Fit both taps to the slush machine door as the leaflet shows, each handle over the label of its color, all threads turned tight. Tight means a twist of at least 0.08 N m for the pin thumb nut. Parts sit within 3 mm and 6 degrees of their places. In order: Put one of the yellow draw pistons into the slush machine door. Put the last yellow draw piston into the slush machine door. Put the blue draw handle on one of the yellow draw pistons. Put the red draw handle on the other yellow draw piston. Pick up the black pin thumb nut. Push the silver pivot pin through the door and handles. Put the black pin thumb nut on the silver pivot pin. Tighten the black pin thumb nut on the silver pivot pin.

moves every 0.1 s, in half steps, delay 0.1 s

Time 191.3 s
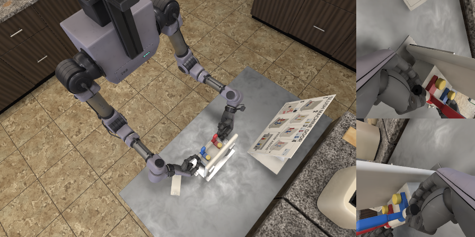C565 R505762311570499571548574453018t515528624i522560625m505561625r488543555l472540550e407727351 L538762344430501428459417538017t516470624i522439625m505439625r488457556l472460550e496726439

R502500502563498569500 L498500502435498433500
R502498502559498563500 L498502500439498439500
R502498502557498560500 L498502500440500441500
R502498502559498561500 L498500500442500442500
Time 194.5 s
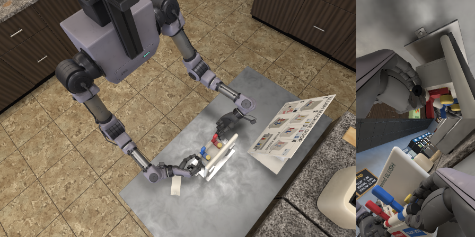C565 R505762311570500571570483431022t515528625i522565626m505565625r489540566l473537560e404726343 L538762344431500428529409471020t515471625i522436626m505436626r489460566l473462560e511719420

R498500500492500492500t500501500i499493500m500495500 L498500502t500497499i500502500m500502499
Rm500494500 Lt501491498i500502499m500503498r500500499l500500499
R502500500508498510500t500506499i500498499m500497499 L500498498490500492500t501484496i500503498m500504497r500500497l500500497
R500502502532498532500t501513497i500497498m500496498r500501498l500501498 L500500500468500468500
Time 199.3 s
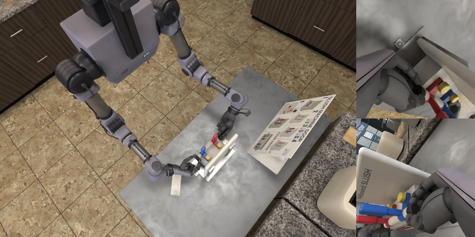C565 R505761311570500572563548439018t515529624i522561625m505562625r489540560l473537554e403727351 L538762344429500429482403518017t515469625i522438625m505437626r489460559l473462554e502724431

R502502500571500575500m500492497r500501498l500501498 L498500502427498427500r500499498l500499498
R500500500569500571500 L500500502429498429500r500499499
R500500500567500569500r500501498l500501498 L500500502433498431500
R502500500563498565500 L500500500437496437500
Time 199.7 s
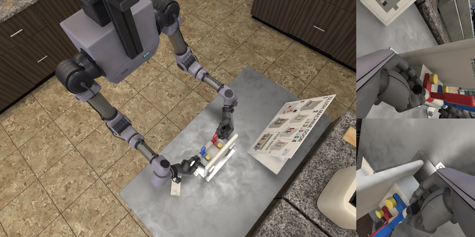C565 R505762311571500571522595479017t515529624i522561625m505562626r488541557l473539552e412726348 L537761344429500430440448561016t515469625i522438625m505437626r488459557l472461552e496726443

R500500500559498561500 L500500500440498441500r500499499l500499499
R500500500559498561500 L502500500439498439500
R500500502558498558500t501512497i500494498m500493497r500501500l500501500 L502500500440498441500t500485496m500508497
R500498500540498540500t501505499i500497499m500497499 L502500500458498460500t500494498i500502499m500503499
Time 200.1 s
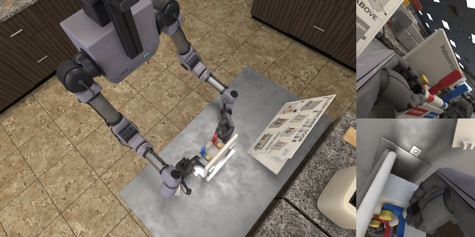C565 R505762311571500571476594524017t515529624i522561625m505562626r488542556l472539551e424721336 L537761344429500429430509570016t515469625i522437625m505437626r488458556l472460551e501725442

R500498500518498518500t500499500i500501500m500501500r500499500l500499500 L502498500482500482500t500501500i500499500m500499500r500501501l500501501
R500500502r500499500l500499500
R502500500498500498500t500499500i500501500m500501500 L502500500502500502500i500499500m500499500
R502500500478500478500i500501500m500501500 L500500500522500522500t500501500i500499500m500499500
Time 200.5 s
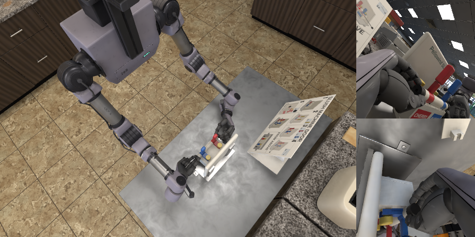C565 R505762311570500571464586535021t515527624i522563625m505563626r488542556l473539551e429716330 L537761344430500429432528568020t515471625i522436625m505436626r488458557l472461551e506723437

R500500500454500454500t500498500i500502500m500502500 L498502500546502548500t500501500i500497500m500498500
R498500502442500442500t500497500i500504500m500504500 L498502502558500558500t500506499i501494500m500495500r500500502l500500501
R500498500443500440500 L502498500558498558500t500504499r500501505l500501504
R502498500443500438500t500499500r500500501l500500501 L504498498557498560500m500498499r500501505l500502505
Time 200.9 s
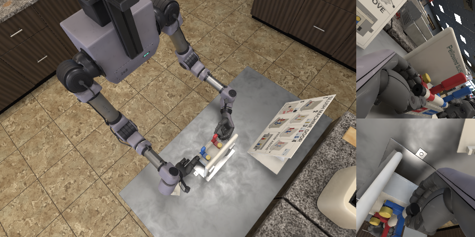C565 R505762311570501571496600503026t515525624i522566625m505566626r488542556l473539551e422722339 L537762344429500430431480570027t514474625i522432625m505433626r488459558l472461552e499725443

R500498500437500433500t500501500i500502500m500502500r500499503l500500502 L502500498563498565500t501500500i500499500r500501506l500502505
R500498500433502431500t500501500 L500502498567500567500i500501500r500501505l500501504
R500498500429502425500 L502500498571500573500
R502498500429502423500i500501500 L502502498573500575500t500499500r500500502
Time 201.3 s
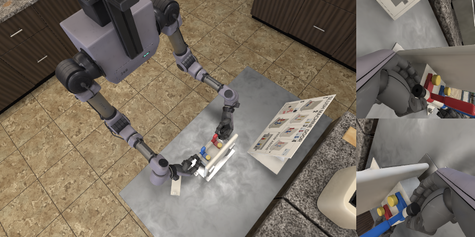C565 R505762311570501572543580458028t515525624i522568625m505568626r488541558l473539553e410727350 L537762344430500429455423545029t515476625i522431625m505432625r489460565l473463558e496726441

R500500500433502427500 L502502500571500571500l500500501
R500500500439502433500r500500501l500499501 L500500500565502565500
R500502502443502440500t500503500i500497500m500497500r500499507l500499506 L500500500559502561500t500497500i500502500m500502500
R500500500443502440500t500505500i499495500m500495500l500499506 L500500500557502560500t500494500i500504500m500504500
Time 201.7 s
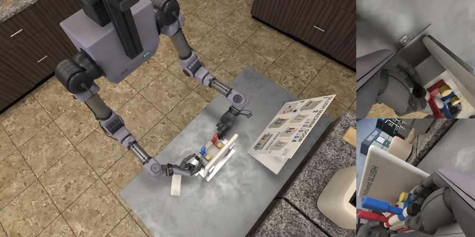C565 R505762312570500572571513431027t515526624i522568625m505567625r489541560l473538555e402727347 L538762344431500428508401492028t515474625i522432625m505432625r489460566l473463559e507722426

R502500500442500442500i499495500 L498500500557502560500m500504500
R502498498462502462500t500504500i499494500m500496500r500500502 L498498500538504540500t500499500i500504500m500504500
R500496498486502484500t500500499i500499500m500501501 Li500504500m500504500
Rt500506498i500498499m500499499 L498502502502502504500i500504500m500499500
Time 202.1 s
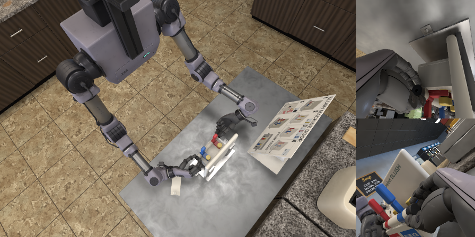C565 R506761311571500571568473432020t515527625i522563626m505562625r489540566l473538559e406725339 L538762344430500429535413466021t515471625i522436625m505436625r489460566l473463559e514716416

Rt501511497i500496498m500496498r500500497l500500498 L500500500500500500500i500504500m500499500
R502502500518498520500t501514497i499493498m500493497 L500498498480500480500i500505500
R500502502544498544500l500500497 L500500500456500456500t500494498i500501499m500503499
R500502502556500556500t501514496r500500497 L498500502444500444500t501490498i500503499m500505499r500500497l500500498
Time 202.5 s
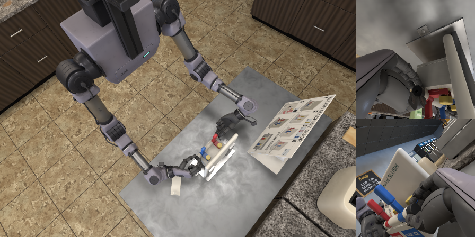C565 R505761311570500572571487431018t515529624i522562625m505562625r489540563l473538558e405726341 L538762344430500429526407475021t515473625i522439626m505436625r489460566l473463559e513717418

R502500500557502560500l500500498 L500498500442500442500t501488497i500503498m500506498
R500500498557502562500i499493498r500500497l500500498 L500500500441500439500t500488497i500506498r500500497l500500497
R500500500561500565500r500500497l500500498 L500500500437498435500t500488497i499507498m500506498r500500497
R502500500567500571500 L500500502431498431500t500486496m500506498r500500497l500500498
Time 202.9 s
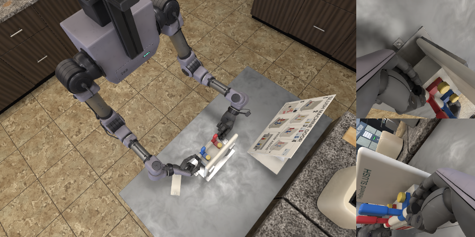C565 R505762311570500572563548439018t515530624i522562625m505563625r489540560l473538555e403727351 L538762343429500429481403518017t516470624i522438625m505438625r489460563l473463557e502724431

R502502500571500575500t502512497r500501497l500501498 L498500502427500427500l500500498
R502502500571500573500 L500500502427498427500r500500497l500500498
R500502500565500569500 L500500502433498433500l500500498
R500500500561498565500t502513497r500501499l500501498 L500502502439498437500
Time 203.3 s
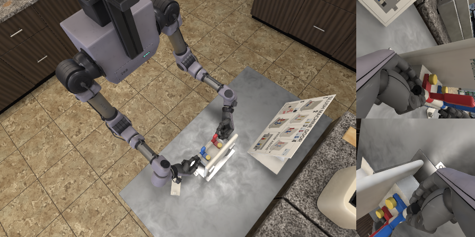C565 R505762311571499571521595479018t515529624i522562625m505562625r488541557l473539553e412726348 L537761343429500430440448561017t515470624i522439625m505438625r489460559l473463555e495726442

R500500500557498560500 L500502502442498442500t501487496m500507497r500499498l500499498
R500500500559498561500 L500502502440498441500
R500500502558498558500t501512497i500494498r500501499l500501499 L500502502442500444500t500488497m500506498
R500498500542498542500t501505499i500498499m500498499 L502500502456498458500t500495499i500503499m500503499
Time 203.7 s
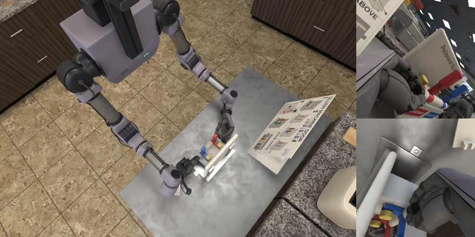C565 R505762311571500570476594523018t515529624i522562625m505562625r488542556l472540551e424721336 L537761344429500429430508571016t516470624i522438625m505438625r488459557l473462552e501725442

R500498500518498518500t501500500i500501500m500501500r500499500l500500501 L502500502480498480500t499500500i500500499m500499500r500501501l500501501
R498500502t500499500r500499501l500499501 Lt499500500i500499500
R498500502500498498500t500499500 L500500500500500502500t500501500i500499500m500499500
R500500500482498480500t500499500i500501500m500501500 L500500500518500520500i500499500m500499500
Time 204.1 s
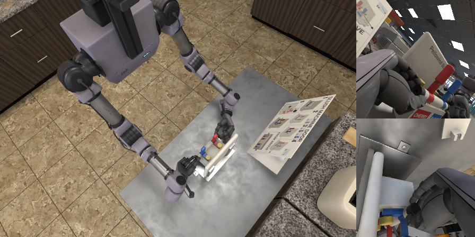C565 R505762311570501571464587535021t515528624i522564625m505564625r488541556l472540552e429716330 L537761344430500429432528567020t515471625i522437625m505437625r489460558l473463553e506723437

R500500500458500458500t500498500i500502500m500502500 L500502500542502542500t500502500i500498500m500498500
R500500504446500446500t500497500i500504500m500504500 L498502502556500556500t500503499i500496500m500496500
R500498502444500442500i500503500m500503500 L502500500558498558500
R502498498443500438500i500502500m500501500 L502498496557498560500t500501500
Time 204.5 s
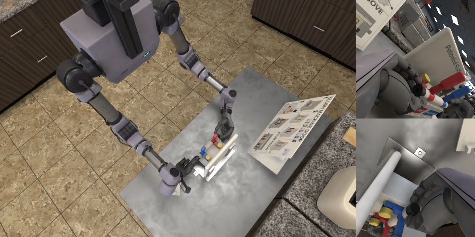C565 R505762311570500572499600500027t514525624i522567625m505567625r488541557l472539552e420723341 L537762344429500429432475569026t515474624i522434625m505433625r489460558l473463553e497725444

R502498500439502435500i500501500r500500501l500500501 L502500498561498563500i500498500m500499500r500500503l500500502
R500498500435502431500i500501500r500499503l500499502 L502500500567500567500r500500505l500500504
R500500502431500425500m500501500r500499504l500499503 L502500498571500573500m500499500r500500506l500500504
R500498500429502425500m500501500 L502502498573500575500r500500505l500500504
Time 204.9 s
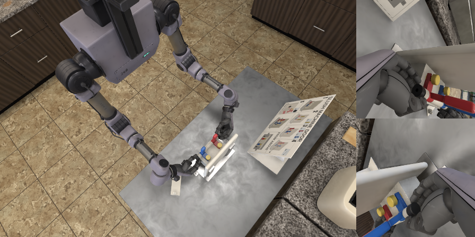C565 R505762311570500572541582460028t514525624i522568625m505567625r488541558l473539553e411726349 L537761344430500429453425546027t515474624i522432625m505432625r489460562l473463556e495726442

R500498500431502427500t500501500i500501500 L502502498571500571500
R500500502439502435500r500500502l500500502 L500502500563502563500r500500502
R500502500443502438500t501503500i500498500m500499501r500500505l500499505 L498500500559502563500t500498500i500502500m500502500
R500500500443500440500t500505500i500496500m500496501 L500500500557502560500t500495500i500504500m500505500
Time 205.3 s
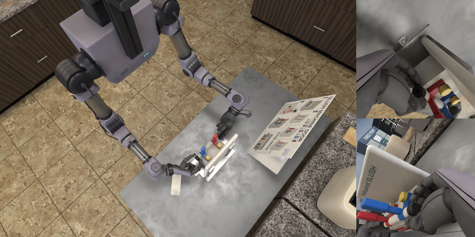C565 R505761312570500572570524432027t515525624i522568625m505567625r489540561l473538556e402727350 L537762343431500428500400500028t515474624i522432625m505432625r489460566l473463559e503723429

R500500500443500440500t500505500i500496500r500500504 L500500500557502560500i500504500
R500498498456502454500t500505500i500495500m500496500 L500498500544504544500t500498500i500505500m500505500
Rt500499500i500495500m500501500 L500498500520504520500t500501500i500505500m500505500
R500500500496500496500t501505498i500499499m500498499 Li500505500m500500499
